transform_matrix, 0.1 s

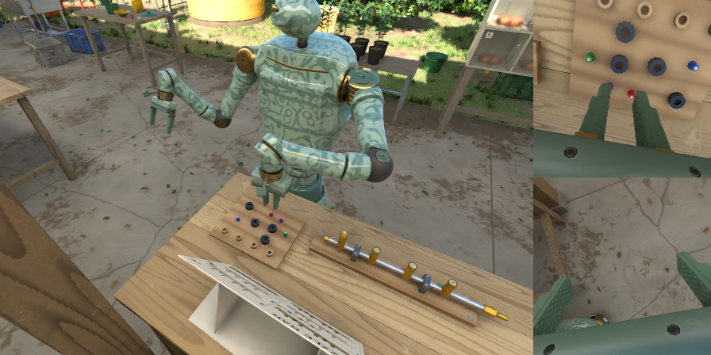R 409 -501 143, 48 0 -88, 0 -100 0, 110. L 489 173 148, 0 0 -100, 11 -99 0, 25. Base. Camera 967 521 791, -59 -45 -67, -60 80 0
right matrix: 0.877 -0.001 0.481 0.409 -0.002 -1.000 0.002 -0.501 0.481 -0.002 -0.877 0.143; gripper: 0.110
left matrix: 0.994 0.112 -0.002 0.489 0.112 -0.994 0.003 0.173 -0.002 -0.003 -1.000 0.148; gripper: 0.025
base: 0.000 0.000 0.000

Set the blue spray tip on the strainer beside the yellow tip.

right matrix: 0.877 0.000 0.481 0.409 -0.002 -1.000 0.003 -0.501 0.481 -0.003 -0.877 0.142
left matrix: 0.994 0.112 0.003 0.503 0.112 -0.994 -0.003 0.123 0.003 0.003 -1.000 0.130
